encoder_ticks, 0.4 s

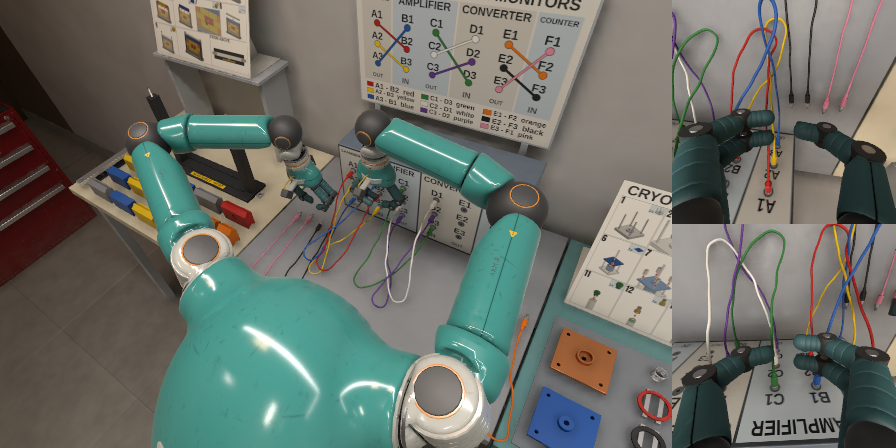R joints 127 29 -70 87 95 -95 -5, 472 90 179, 11 3 -99, -4 100 3, 18, tips 0 -18 129, 12 17 130, -12 17 131. L joints 116 95 -74 130 103 -80 -26, 422 241 151, 14 -9 -99, -1 100 -10, 18, tips 0 18 129, 12 -17 131, -12 -17 131. Torso joints 375. Base. Camera -114 -258 868, 52 43 -74, 55 -83 -10
3496,2379,1254,3041,3133,967,1988,18,0,-18,129,12,17,130,-12,17,131,3371,3125,1203,3532,3221,1139,1754,18,0,18,129,12,-17,131,-12,-17,131,375,0,0,2048

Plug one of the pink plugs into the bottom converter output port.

3511,2332,1245,3010,3134,982,2002,18,0,-17,130,12,17,131,-12,17,131,3323,3240,1188,3610,3215,1204,1710,18,0,18,130,12,-17,131,-12,-17,131,376,0,0,2048
